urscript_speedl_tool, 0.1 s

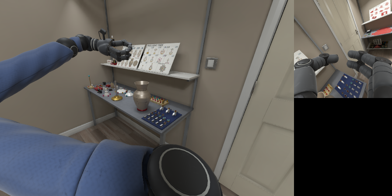R -85 -3 665, 99 14 -1, -8 50 -86, 22, tips 0 -23 158, 15 21 160, -15 21 160. Base. Head -72 22. Camera 1284, 0 38 92, 100 0 0

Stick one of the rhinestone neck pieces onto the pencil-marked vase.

speedl(in_tool([-0.150, -0.133, 0.222, 0.29, -0.67, -0.92]), a=5)
rq_move(218)
set_thumb([0.000, 0.000, 0.000])
set_index([0.000, 0.000, 0.000])
set_middle([0.000, 0.000, 0.000])
set_base([0.000, 0.000, 0.00])
set_head([0.00, 0.00])
